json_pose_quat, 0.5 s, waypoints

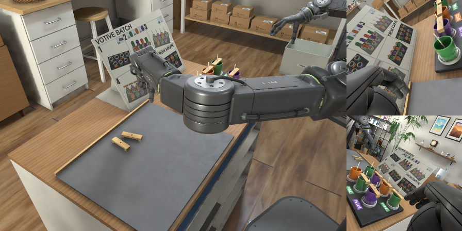R 520 -256 187, -3 44 -90, 59 73 34, 81, tips 13 -10 103, 18 89 104, 3 90 105, -11 90 102, -24 88 86. L 545 406 136, 0 0 -100, -86 51 0, 42, tips 12 -12 105, 20 -67 105, 5 -67 105, -8 -34 56, -18 -33 50. Base. Camera -129 807 662, 63 -46 -62, -59 -81 1
{"right": {"position": [0.520, -0.256, 0.187], "rotation": [0.085, -0.299, -0.927, -0.211], "gripper": 0.081, "thumb": [0.013, -0.010, 0.103], "index": [0.018, 0.089, 0.104], "middle": [0.003, 0.090, 0.105], "ring": [-0.011, 0.090, 0.102], "little": [-0.024, 0.088, 0.086]}, "left": {"position": [0.545, 0.406, 0.136], "rotation": [0.002, -0.493, 0.870, 0.000], "gripper": 0.042, "thumb": [0.012, -0.012, 0.105], "index": [0.020, -0.067, 0.105], "middle": [0.005, -0.067, 0.105], "ring": [-0.008, -0.034, 0.056], "little": [-0.018, -0.033, 0.050]}, "base": [0.000, 0.000, 0.000]}

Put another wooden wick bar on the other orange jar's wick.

{"left": {"position": [0.524, 0.495, 0.086], "rotation": [0.002, -0.344, 0.939, 0.003], "gripper": 0.043, "thumb": [0.013, -0.011, 0.105], "middle": [0.005, -0.066, 0.105], "little": [-0.017, -0.033, 0.049]}}
